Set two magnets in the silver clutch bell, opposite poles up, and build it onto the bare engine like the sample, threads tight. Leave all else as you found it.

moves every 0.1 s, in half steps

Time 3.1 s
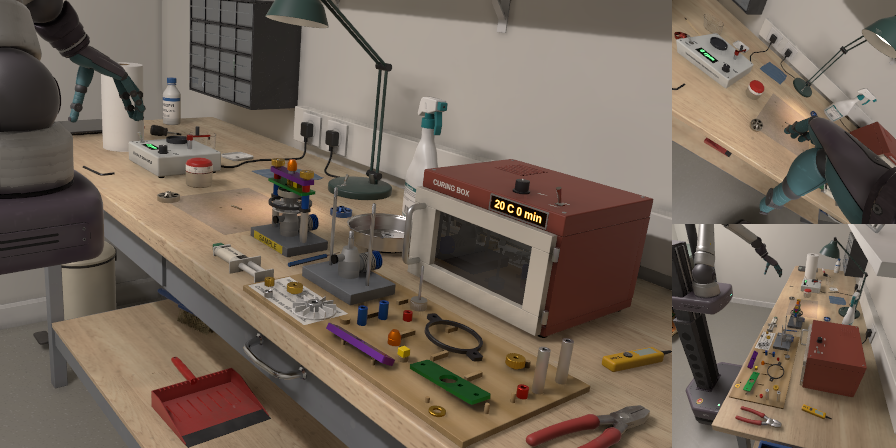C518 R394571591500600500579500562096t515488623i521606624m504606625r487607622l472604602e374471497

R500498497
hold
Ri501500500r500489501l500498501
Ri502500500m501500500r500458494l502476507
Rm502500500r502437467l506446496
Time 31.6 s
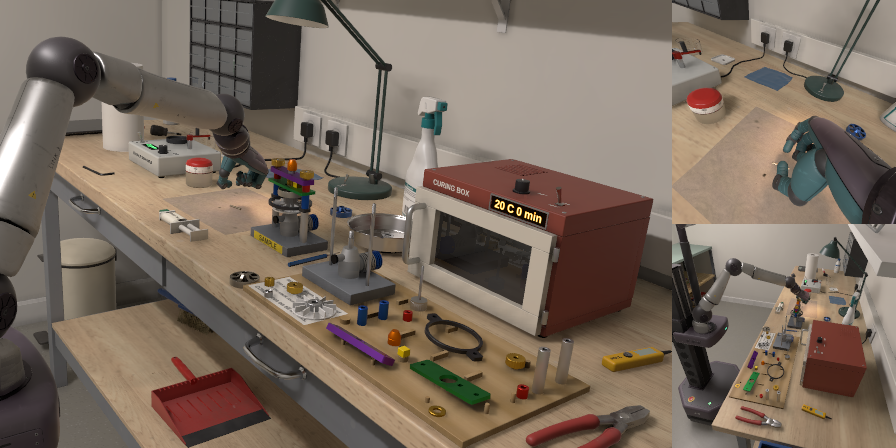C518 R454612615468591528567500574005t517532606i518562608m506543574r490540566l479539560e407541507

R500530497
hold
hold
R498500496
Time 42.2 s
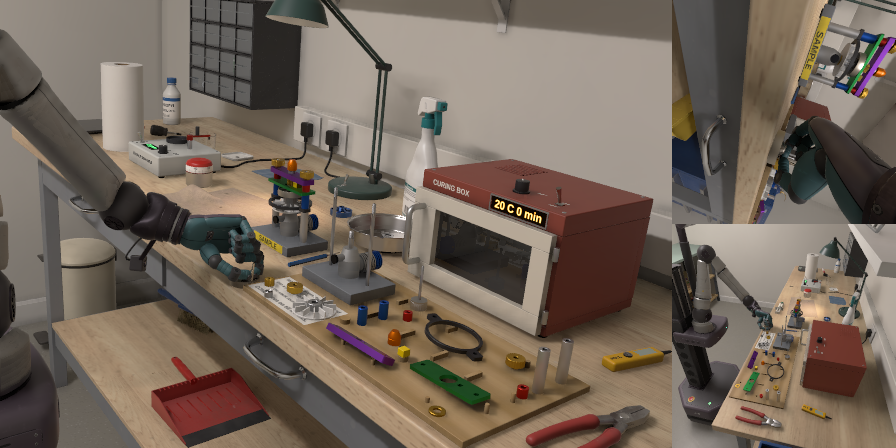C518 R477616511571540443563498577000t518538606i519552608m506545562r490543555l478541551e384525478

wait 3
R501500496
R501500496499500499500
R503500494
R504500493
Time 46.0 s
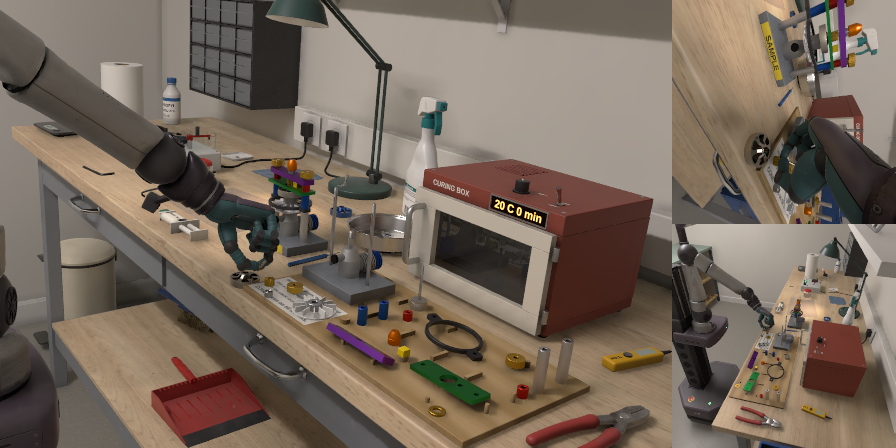C518 R480614511546581463564498577000t518538606i519552608m506545562r490543555l478541551e393520452

R489504500466500457500
R489504500466500457500
R490506499468500459500e469512586
R490508499469500460500
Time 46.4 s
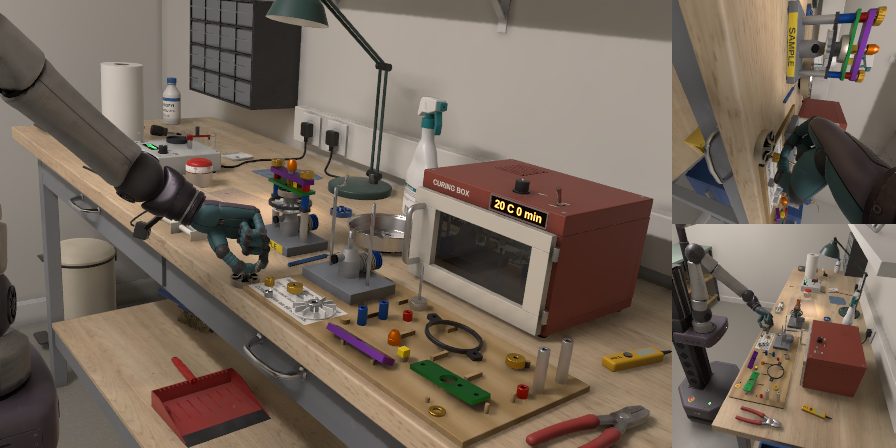C518 R478614511562560450564498577000t518538606i519552608m506545562r490543555l478541551e390521463

R490510499469500463500
R493510499478500471500
R496508499
R499504499494498492500
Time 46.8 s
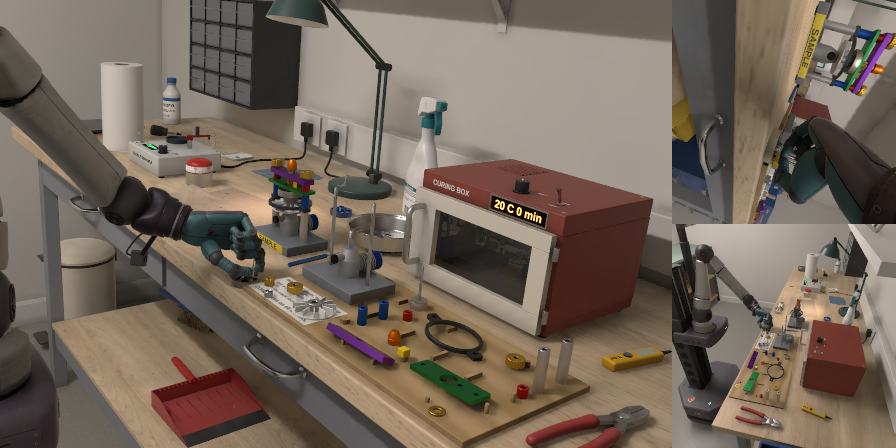C518 R478615511571541443564497577000t518538606i519552608m506545562r490543555l478541551e385524476

R500502497
hold
hold
hold
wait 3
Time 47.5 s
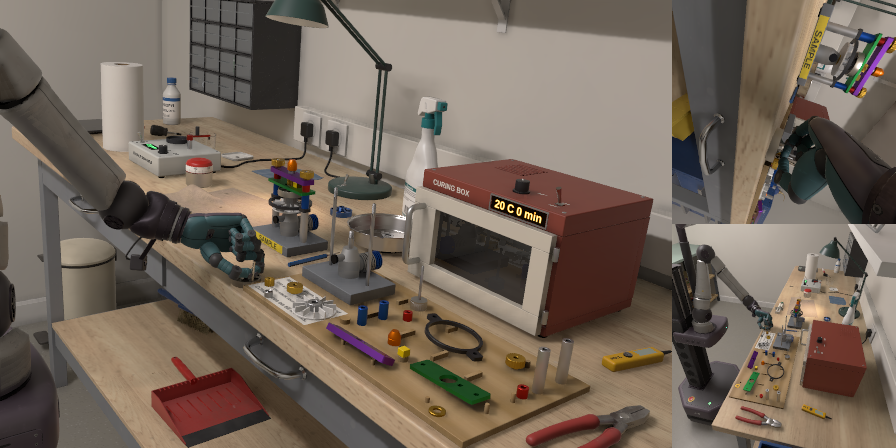C518 R478615511572540443563498578000t518538606i519552608m506545562r490543555l478541551e385524477

hold
R500500497504500507500
R501500496509500511500
R501500496512502514500
R501500496510502512500
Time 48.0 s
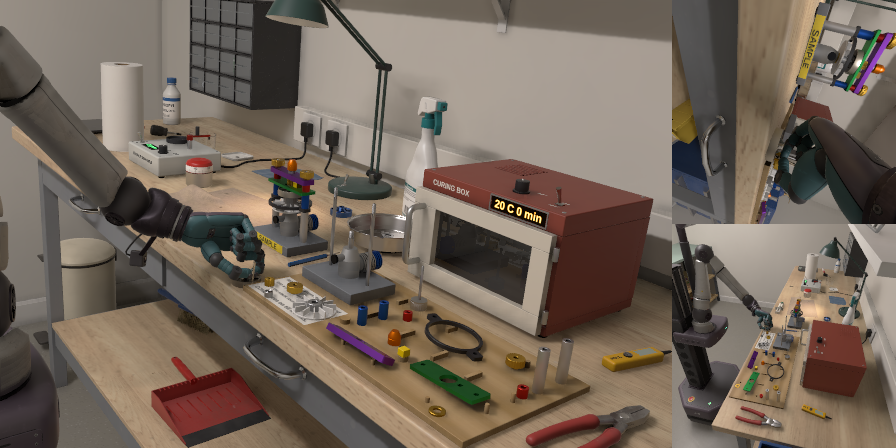C518 R478616510570545444563498577000t518538606i519552608m506545562r490543555l478541551e386523474

R500502497504500507500
R500502497499500499500
R500502497491500492500
R499502499487500485500
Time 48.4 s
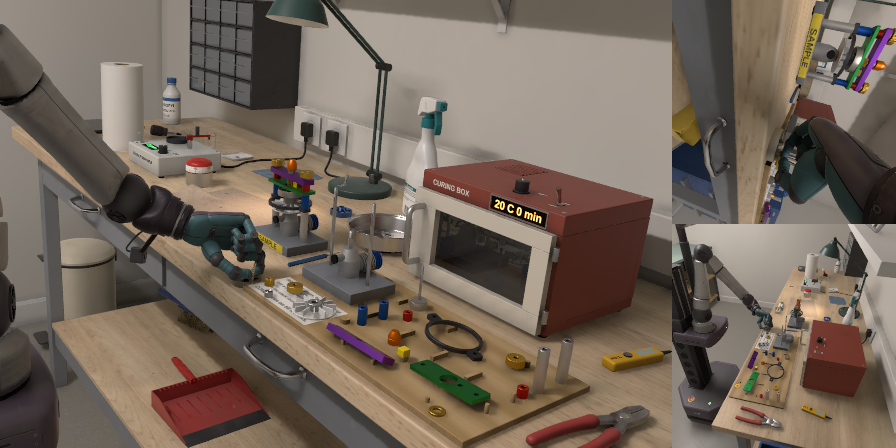C518 R478616510569546444564498577000t517538606i519552608m506545562r490543555l478541551e386523474

R497502500484500479500
R497502500482500478500
R497502500
hold
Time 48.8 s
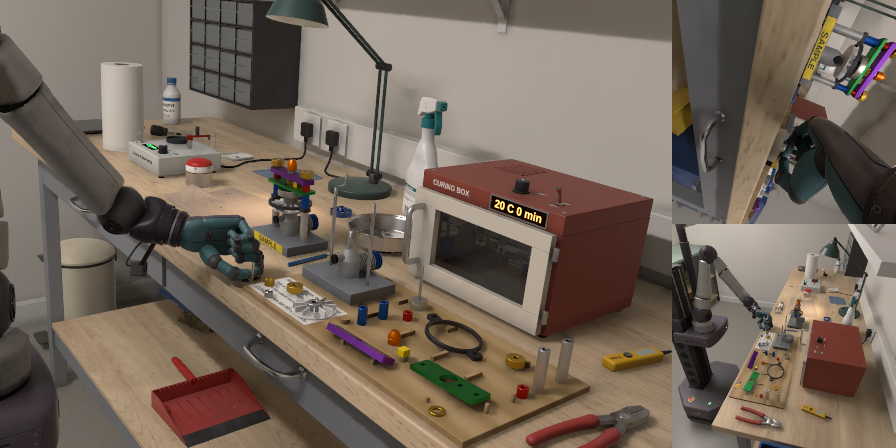C518 R477616511573535441563498577000t517538606i519552608m506545562r490543555l478541551e383526482

hold
R500500497499500499500
hold
hold
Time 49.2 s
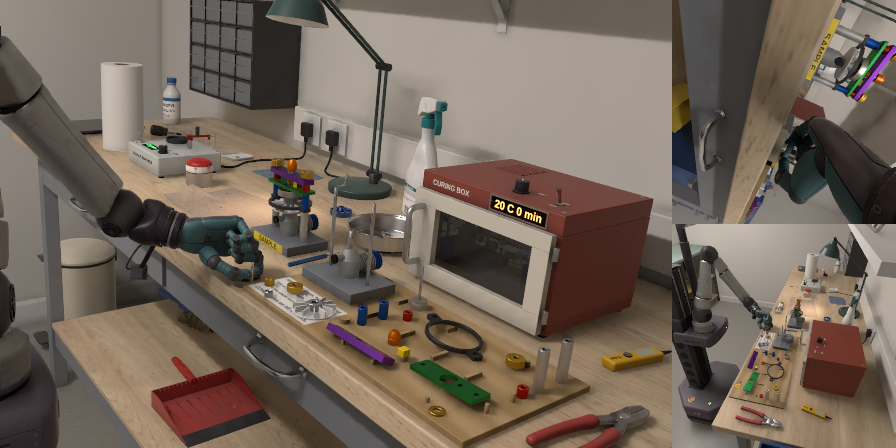C518 R477616511574532440563498577000t517538606i519552608m506545562r490543555l478541551e383527483

hold
hold
hold
R503496497507500510500
R503494497516500518500
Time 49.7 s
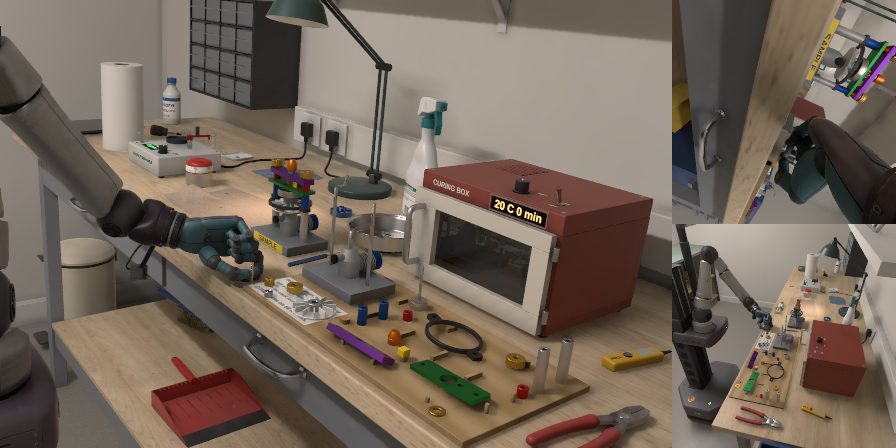C518 R477616511573533440563499577000t517538606i519552608m506545562r490543555l478541551e383526482

R505492494524500528500
R505492494527500533500
R505494494529500536500
R505494494529500533500
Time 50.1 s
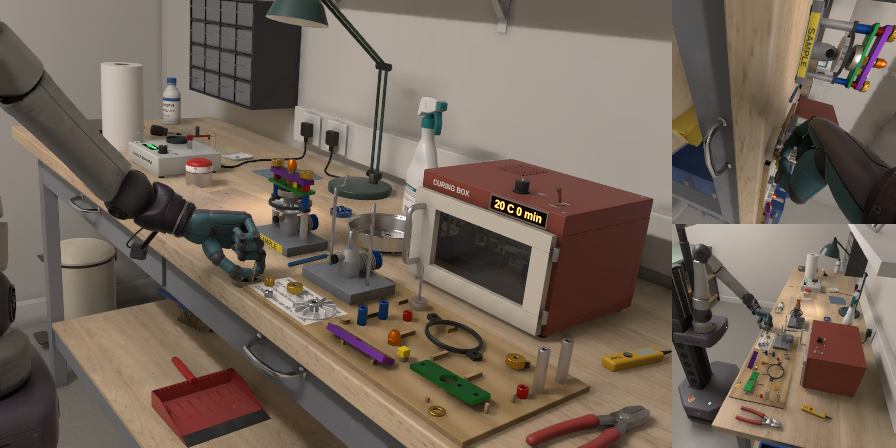C518 R478616510567549445564499577000t517538606i519552608m506545562r490543555l478541551e388522470

R503496497515500517500
R499500499500500497500
R497502500493498490500
hold
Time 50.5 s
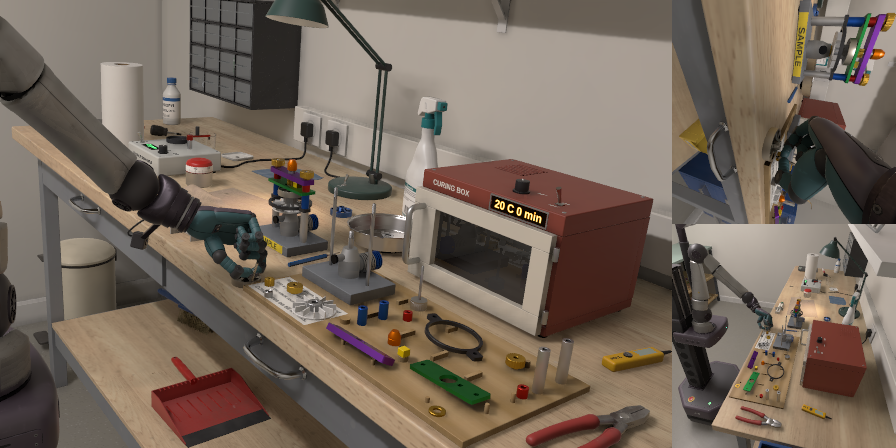C518 R478616510564557448564498577000t517538606i519552608m506545562r490543555l478541551e389521466

hold
hold
Rt502505498
hold
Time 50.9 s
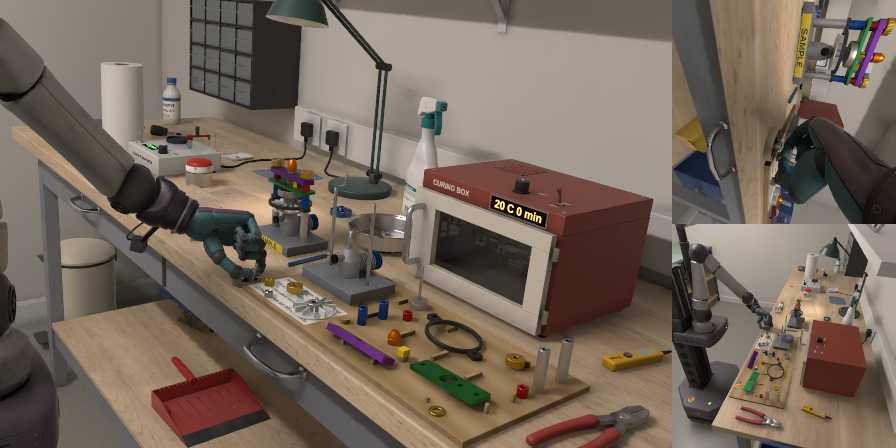C518 R478616510565556448563498577000t518538606i519552608m506545562r490543555l478541551e389521467

hold
hold
hold
hold
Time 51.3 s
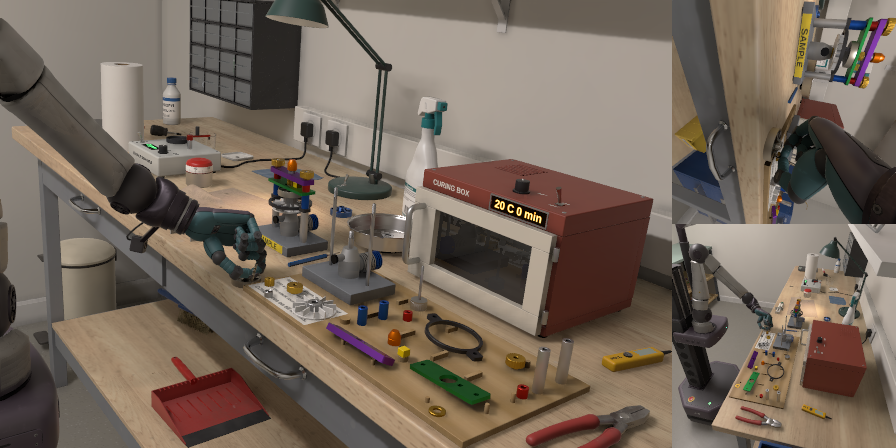C518 R478616510565556448563498577000t518538606i519552608m506545562r490543555l478541551e389521467

hold
hold
hold
hold
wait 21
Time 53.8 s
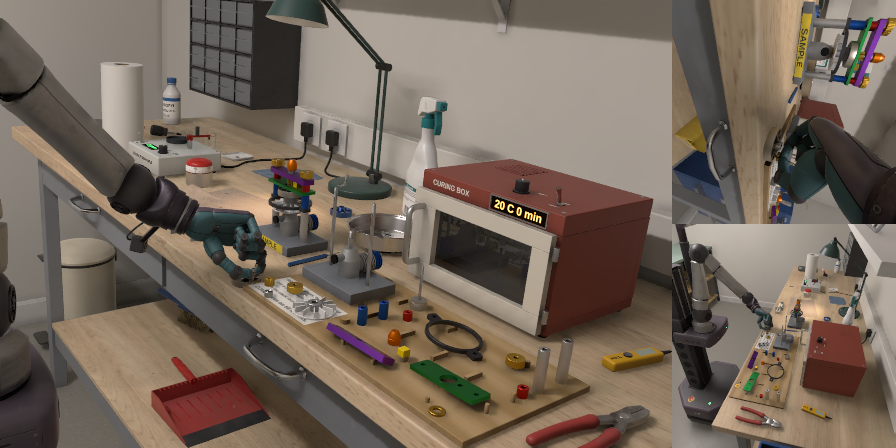C518 R478616510565556448563498577000t518538606i519552608m506545562r490543555l478541551e389521467

hold
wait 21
Rt500504498i501494496
hold
hold
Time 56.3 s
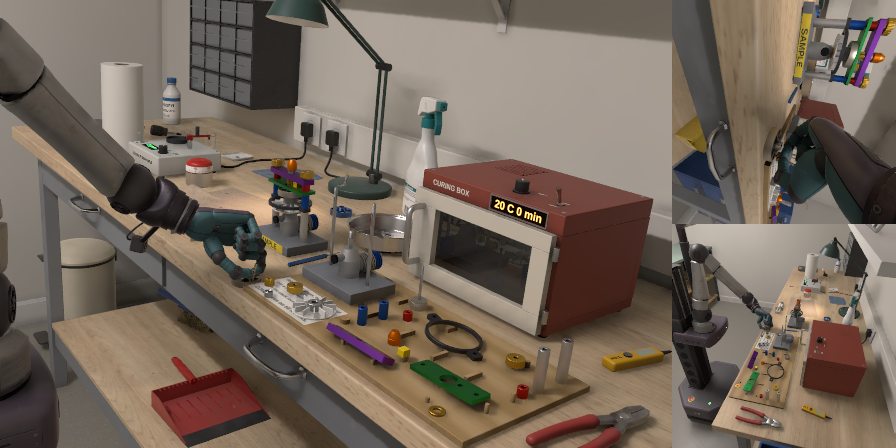C518 R478616510565556448563498577000t518538606i519552608m506545562r490543555l478541551e389521467

hold
hold
hold
hold
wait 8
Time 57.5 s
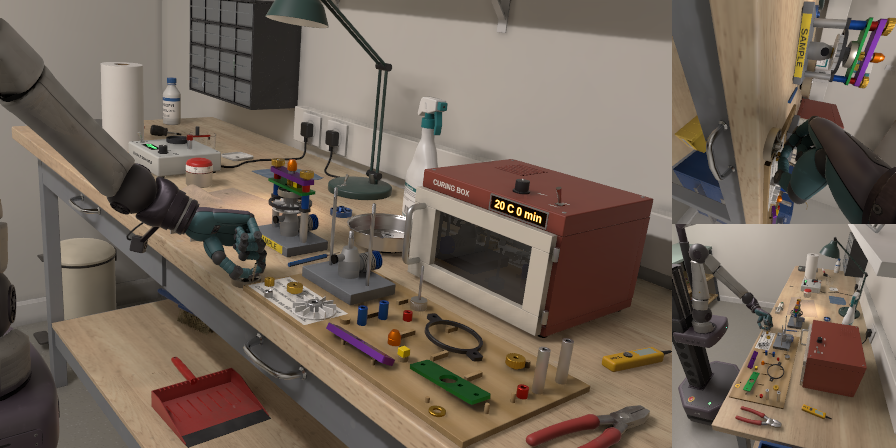C518 R478616510565556448563498577000t518538607i519552608m506545562r490543555l478541551e389521467

hold
hold
hold
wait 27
Rt499505498
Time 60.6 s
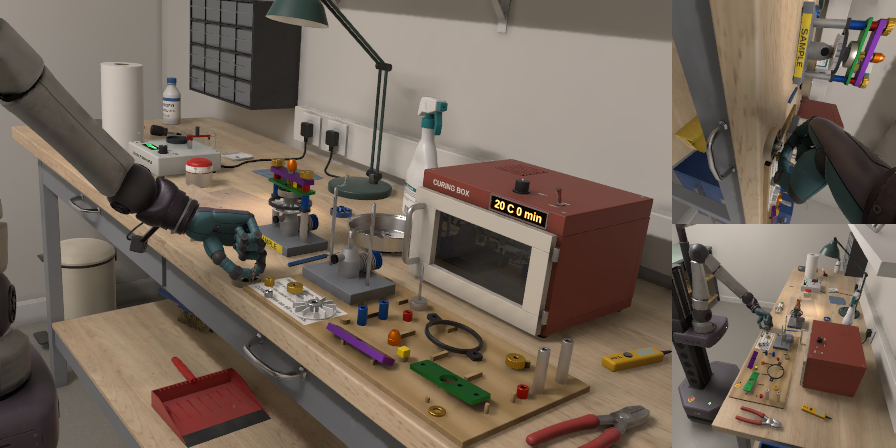C518 R478616510565556448563498577000t518538607i519552608m506545562r490543555l478541551e389521467

hold
hold
hold
R500500497491500495500
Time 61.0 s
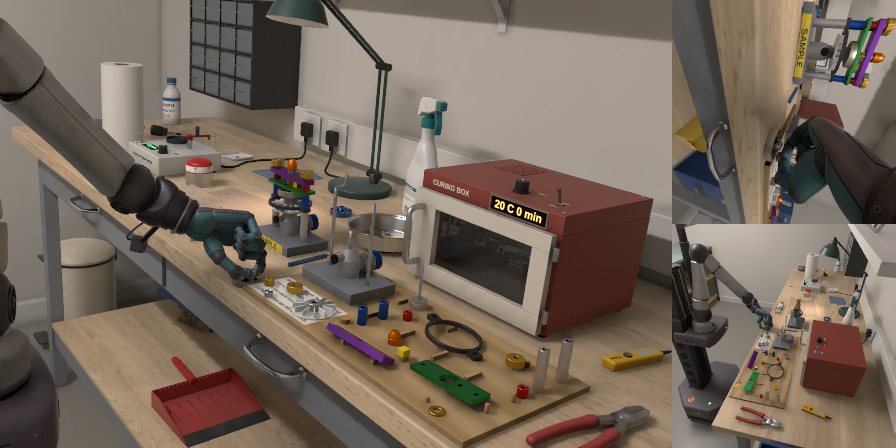C518 R478616510565556448563498577000t518538607i519552608m506545562r490543555l478541551e389521467

R500500500486500489500
hold
hold
R500500497497500497500
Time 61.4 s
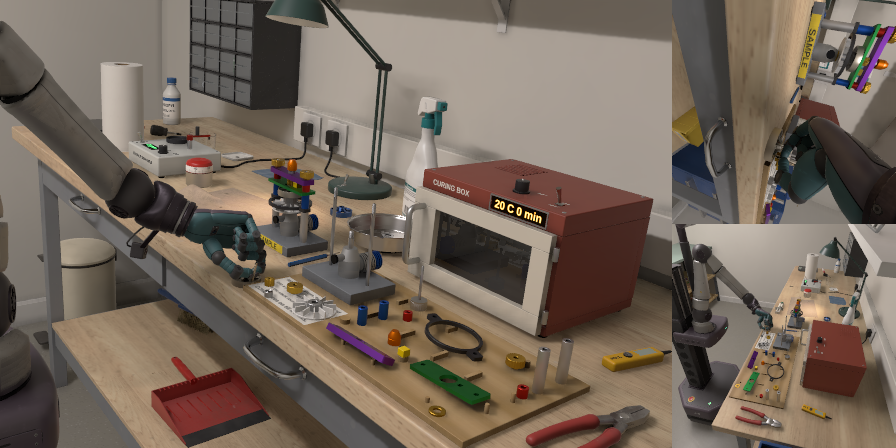C518 R478616510567549445563500577000t518538607i519552608m506545562r490543555l478541551e388522471

R500500497
hold
hold
hold
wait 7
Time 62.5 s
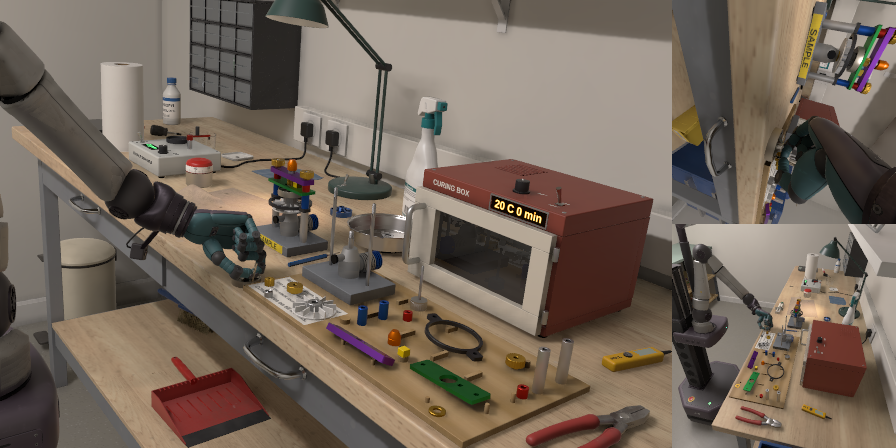C518 R478616510568549445563500577000t517538607i519552608m506545562r490543555l478541551e387523471

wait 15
R499500499500500497500
R500502500498500496500
R500502500496500493500
R499502499493500490500
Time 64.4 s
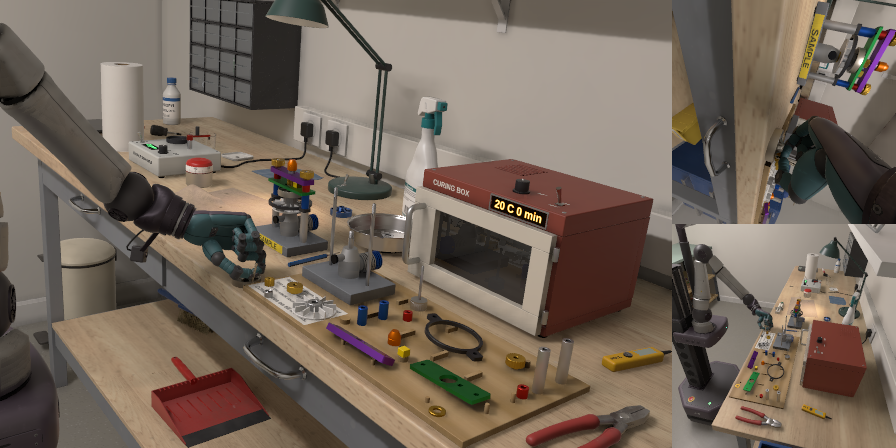C518 R478616511569546444563500577000t517538607i519552608m506545562r490543555l478541551e387523473

R499502499490500485500
R499502499487500482500e476518552
R497502500484500479500
R497502500482500478500
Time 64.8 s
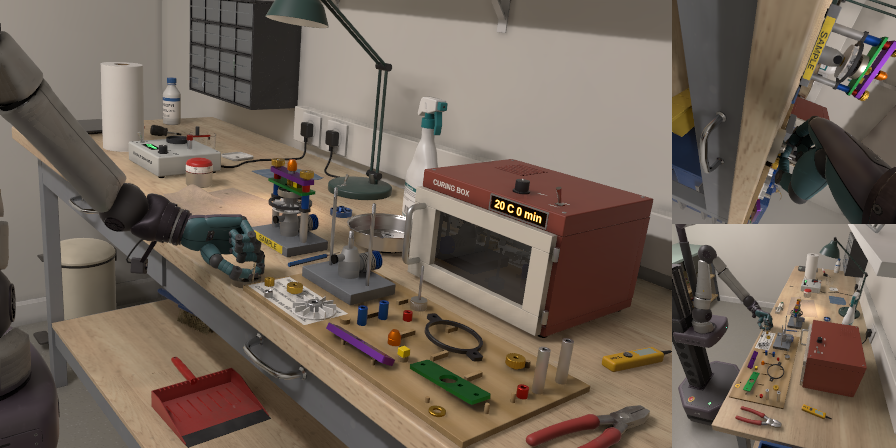C518 R478616511573535441563499577000t517538606i519552608m506545562r490543555l478541551e384525480

R497502500482500478500
hold
hold
R500500497497500497500
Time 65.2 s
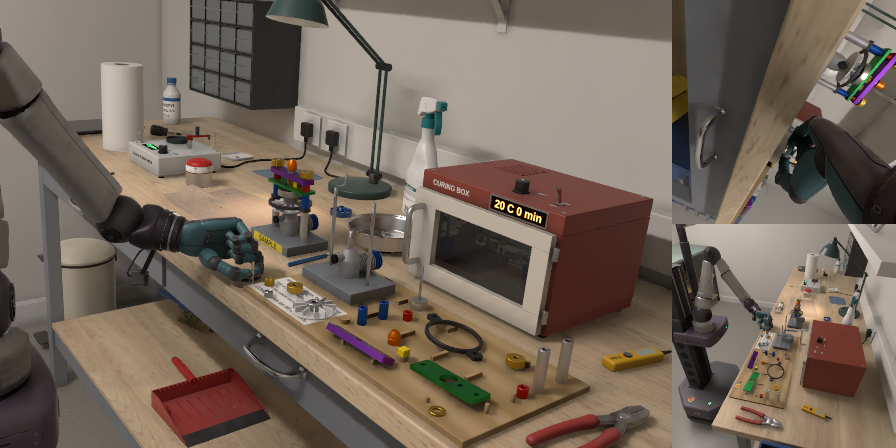C518 R477616511575525439563499577000t517538606i519552608m506545562r490543555l478541551e381529487

hold
hold
hold
hold
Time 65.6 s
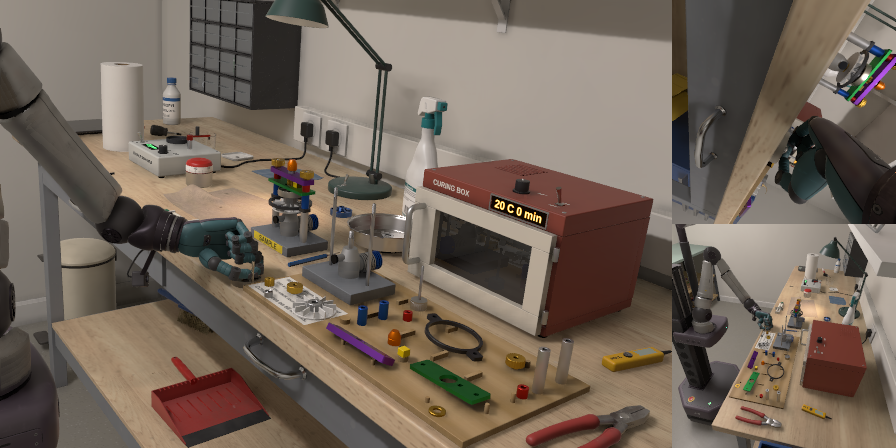C518 R477616511575525439563500577000t517538606i519552608m506545562r490543555l478541551e381529488

hold
hold
hold
hold
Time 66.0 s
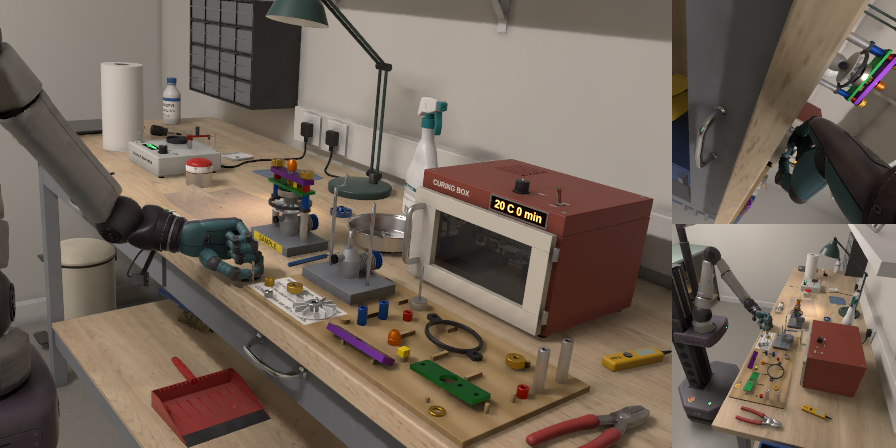C518 R477616511575525439563500577000t517538606i519552608m506545562r490543555l478541551e381529488

hold
R499502499499500499500
hold
R499502499498500496500
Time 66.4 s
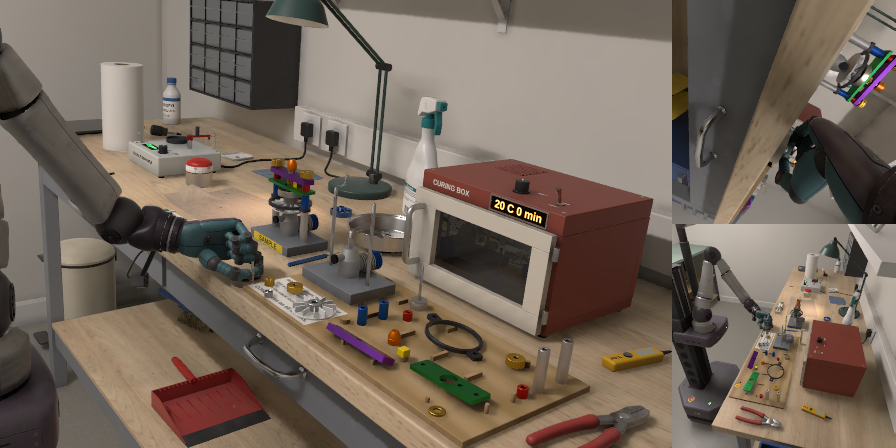C518 R477616511575524439563500577000t517538606i519552608m506545562r490543555l478541551e381529488

hold
R500502497
R500502497500500500500
hold
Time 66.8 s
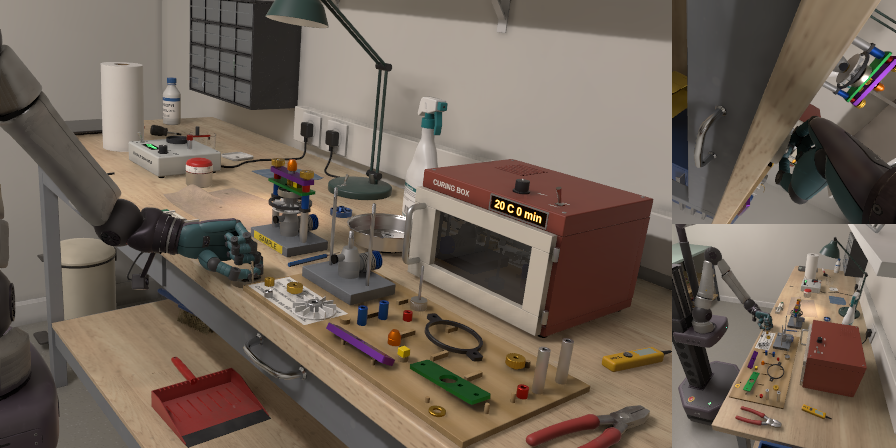C518 R477616511576523439563499577000t516538606i519552608m506545562r490543555l478541551e380530489

Rt502505498i501495497
hold
hold
hold
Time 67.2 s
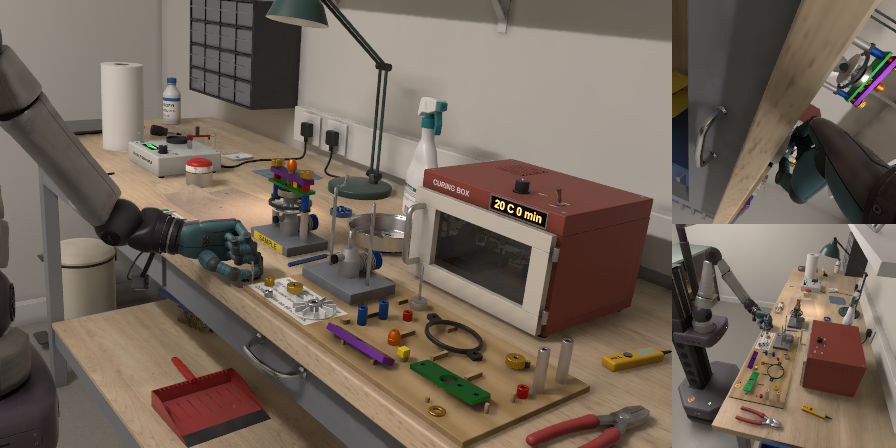C518 R477616511575523439563500577000t517538607i519552609m506545562r490543555l478541551e380530489

hold
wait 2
R501500499504500504500
R501500499507500510500
R501498499512500514500
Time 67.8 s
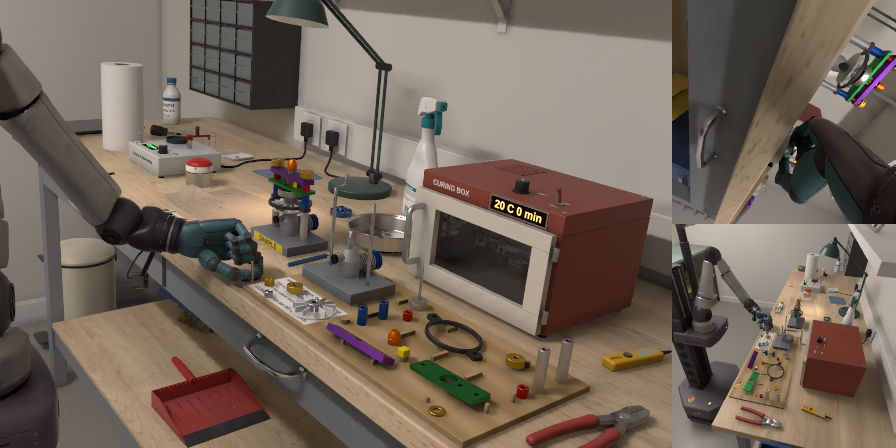C518 R477616511575525439563500577000t517538607i519552608m506545562r490543555l478541551e381529488

R501498499513500515500
R500498497513500515500
R501498499515500517500
R501498499515500517500
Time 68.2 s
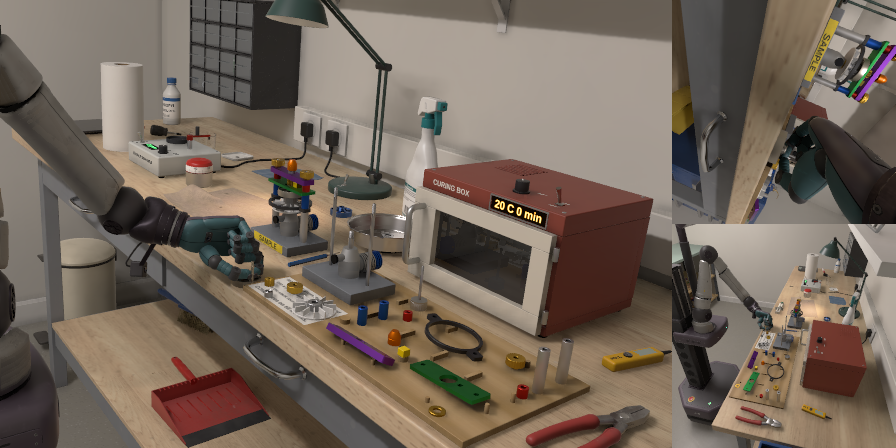C518 R477616511572535441563500577000t517538607i519552609m506545562r490543555l478541551e383526481

R503498497513500515500
R501498496509500511500
hold
hold
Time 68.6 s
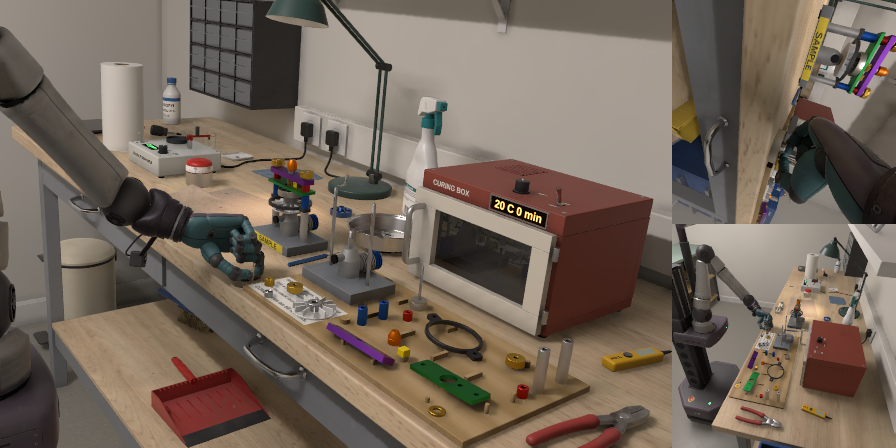C518 R477617511570544443563500577000t517538607i519552609m506545562r490543555l478541551e385524476

hold
hold
hold
hold
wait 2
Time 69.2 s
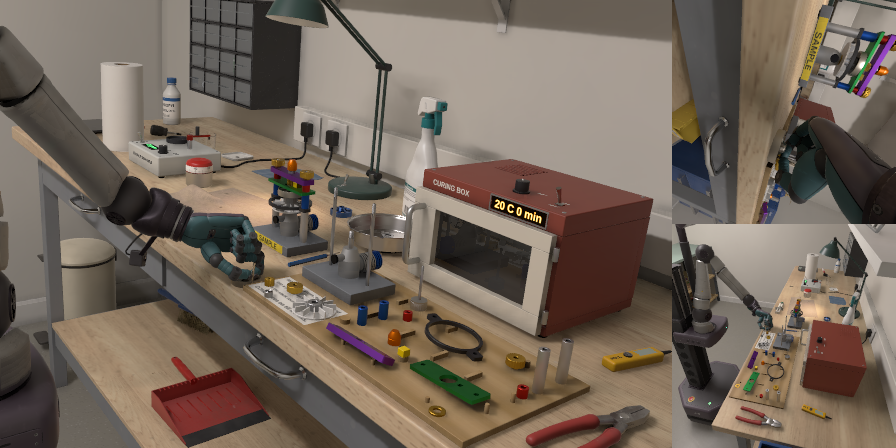C518 R477617511570544443563500577000t517538607i519552609m506545562r490543555l478541551e386524476

R499500499497500494500
R499500499494500492500
R499500499491500489500
R500500500490500488500
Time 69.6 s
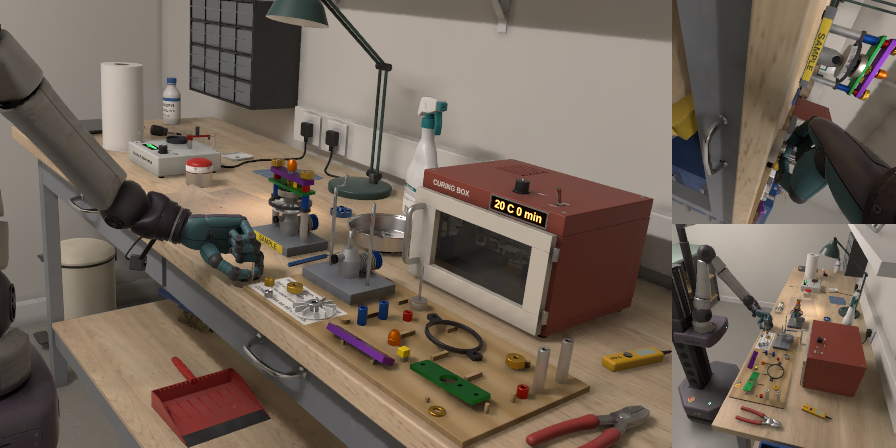C518 R477616511571539442563500577000t517538607i519552609m506545562r490543555l478541551e385525478

R499502499490500488500
R499502499491500489500
R499502499494500492500
hold
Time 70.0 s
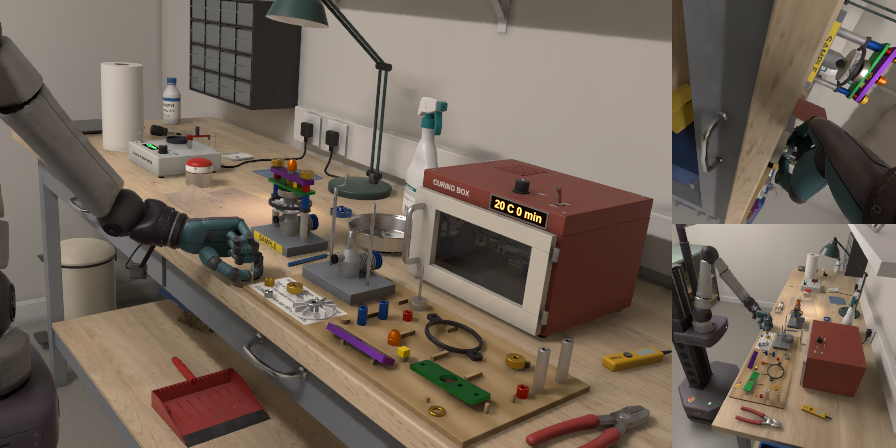C518 R477617511573533440563500577000t517538607i519552609m506545562r490543555l478541551e383527483

hold
R500500497499500499500
hold
hold
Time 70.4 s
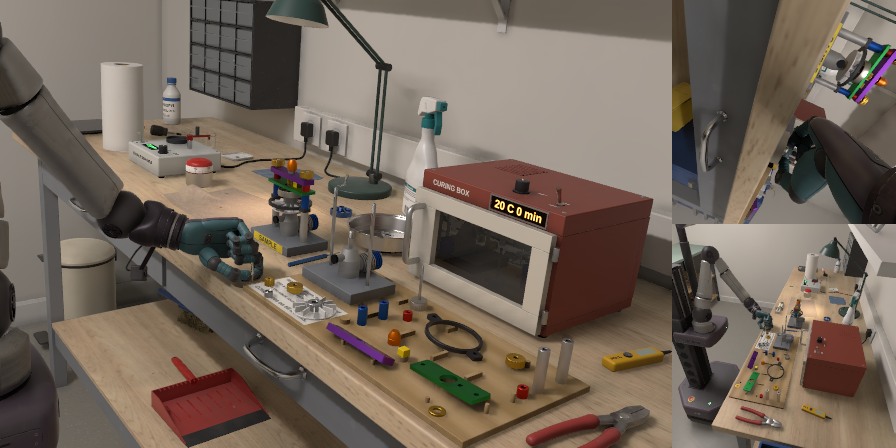C518 R477617511574531440563499577000t517538607i519552609m506545562r490543555l478541551e382527484

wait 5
R501500499501500501500
R501500499503500503500
R503500497506500505500
R501498496506500508500
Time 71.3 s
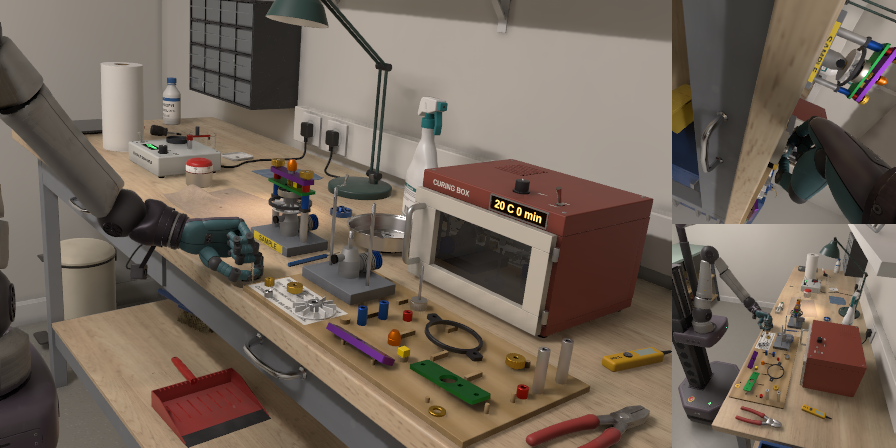C518 R477617511573533440563499577000t517538607i519552609m506545562r490543555l478541551e383527484

R503498494507500510500
R503498494507500510500
R503498494509500508500
R503498494
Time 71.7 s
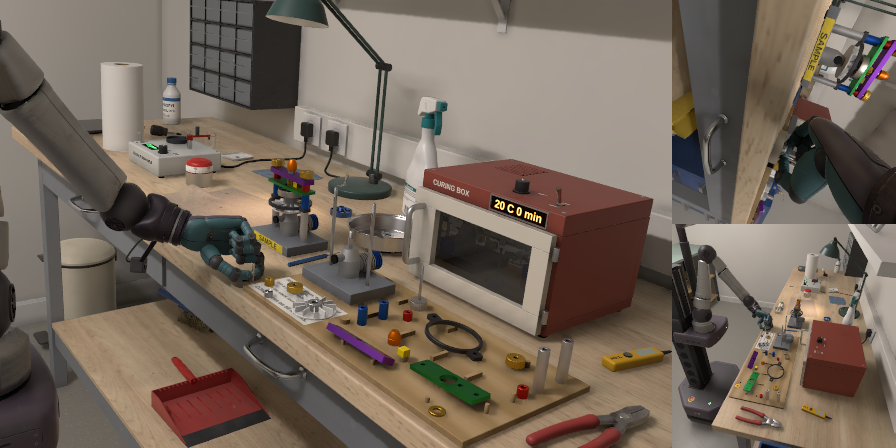C518 R477617511571539442563500577000t517538607i519552609m506545562r490543555l478541551e384525479

R504500493504500504500
R504500493504500504500
hold
R503498494503500506500
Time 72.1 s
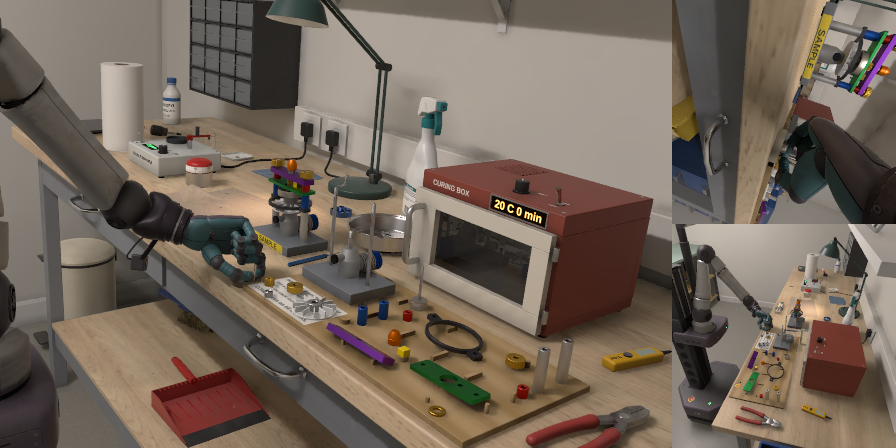C518 R478617510570542443563499577000t517538607i519552609m506545562r490543555l478541551e385524477

R503498494503500506500
R504496493504500507500
R505492494509500511500
R506486497515500517500
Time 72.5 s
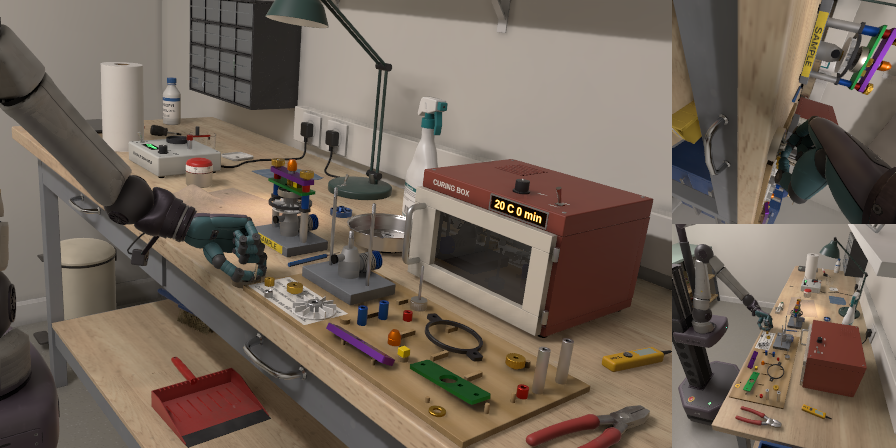C518 R478617510569546444563500577000t517538607i519552609m506545562r490543555l478541551e387523474

R507482501522500526500
R507482507528500532500
R509482508529500533500
R507484510528500532500
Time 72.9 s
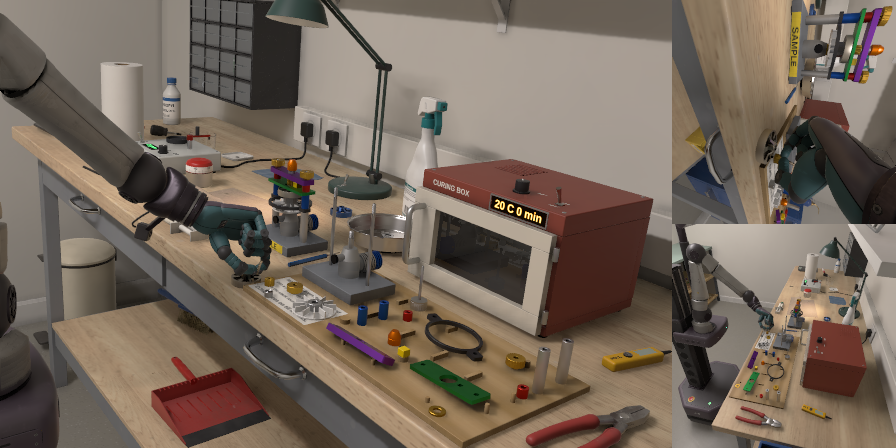C518 R479615511559565452564500577000t517538607i519552609m506545562r490543555l478541551e390521463

R504488507519500523500t502504497
hold
hold
hold
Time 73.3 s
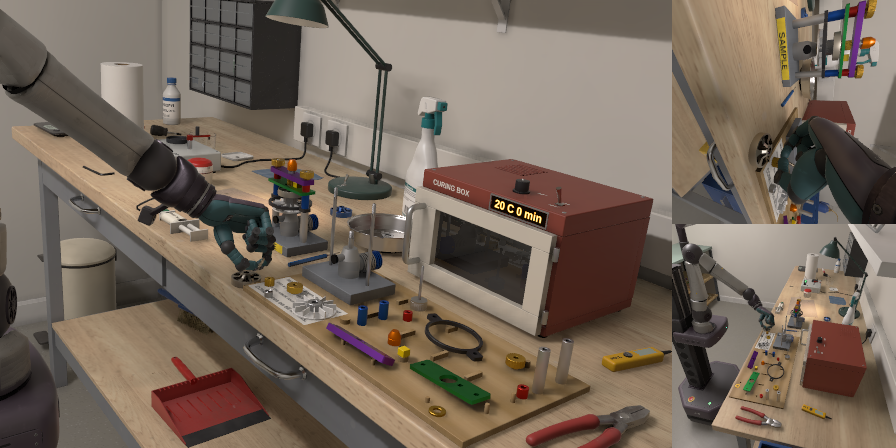C518 R479614512553572456564500577000t518538606i519551608m506545562r490543555l478541551e392520458

hold
hold
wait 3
R493488504
R486480515501498501500
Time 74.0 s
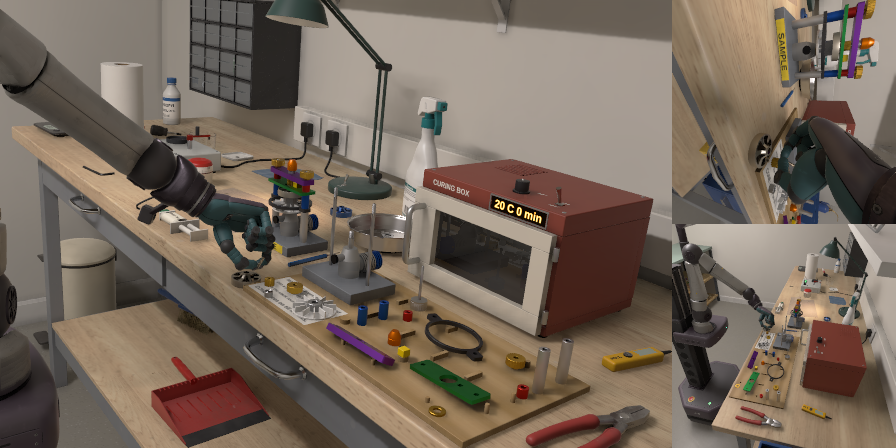C518 R479614512553572456564500577000t518538606i519551608m506545562r490543555l478541551e392520458

R479478522500486511500
R475484523501472523500
R475488523502460532500
R475490526504454537500
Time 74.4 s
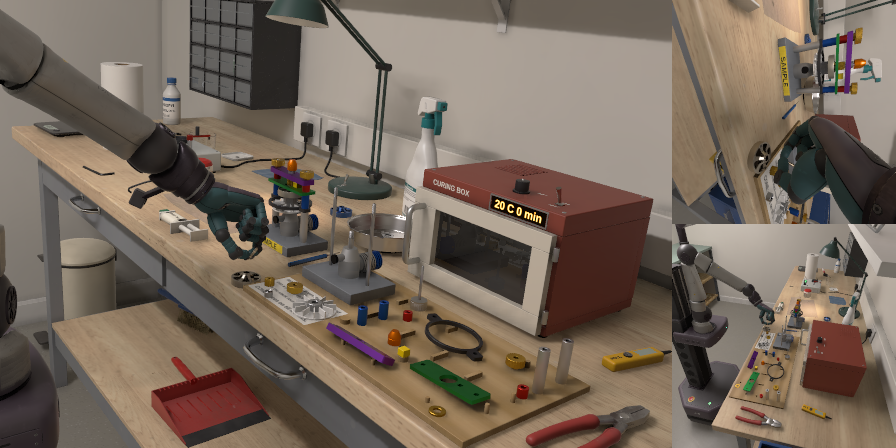C518 R476611516551577462554506584000t518538606i519551608m506545562r490543555l478541551e393520451

R474492528504454537500
R475492529504454537500
R474494531505454535500
R474494533504454534500
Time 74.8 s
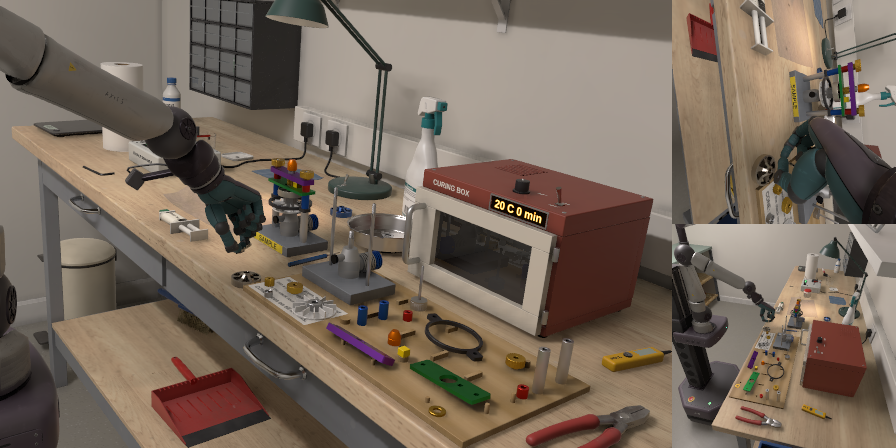C518 R471611521541587474530514594000t518538606i519551608m506545562r490543555l478541551e394520448

R471494533504456534500
R471494536505456535500e481504576
R467494541505450538500e481508602
R465492549507442545500
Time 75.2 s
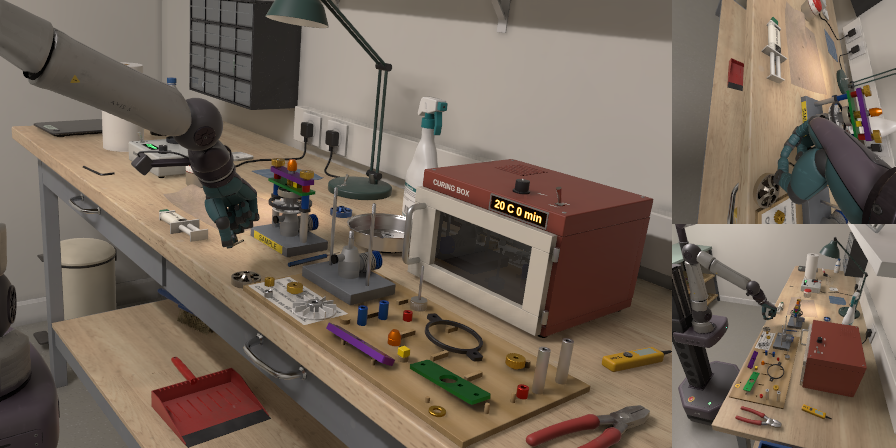C518 R465611527526595484500517599000t518538606i519551608m506545562r490543555l478541551e392520458

R462494555510434551500
R464498556509428558500
R466504551507432556500
R470510543507440551500
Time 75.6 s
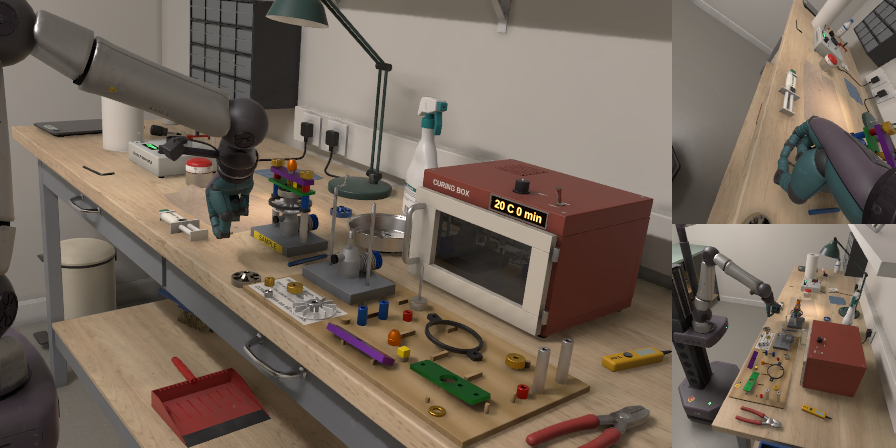C518 R459611537503600492461508592000t518538606i519551608m506545562r490544555l478541551e396525480

R471522533505456538500
R475540526502474524500
R481550518
R489550509e511520532
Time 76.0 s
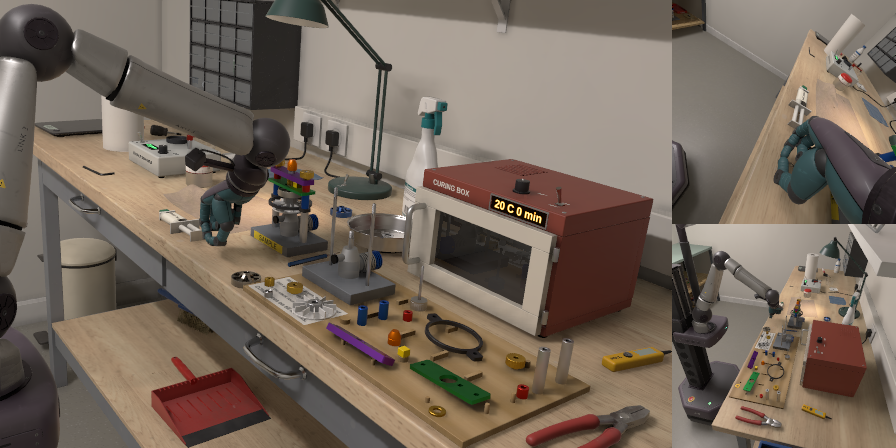C518 R455616541491599493447501585000t518538606i519551608m506545562r490544555l478541551e404530491

R494542503e506514525
R499532499e505512518
R499524499t500502499i500497498
Rt499500500i500499500
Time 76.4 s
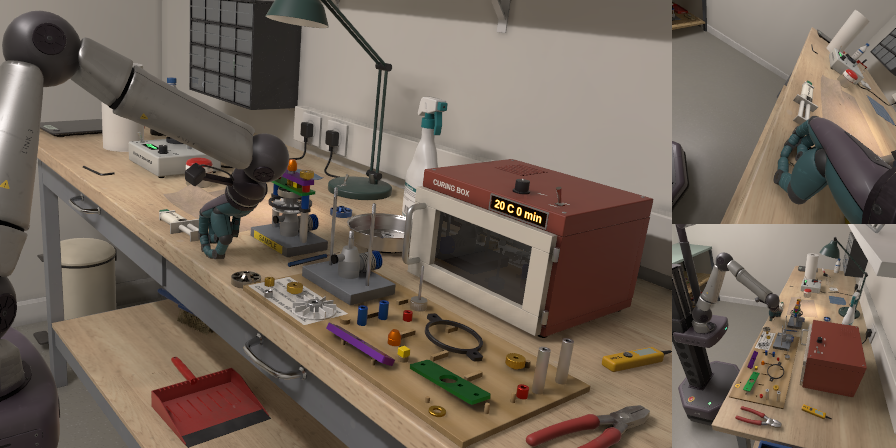C518 R454622542490599493447500585000t518538606i519551608m506545562r490544555l478541551e404532494

Rt500498500i500502500
Rt500496500i499505500
Rt500490501i498514500m500500502r500499502l500499501
Rt500488502i498514500m500497504r500496504l501497503
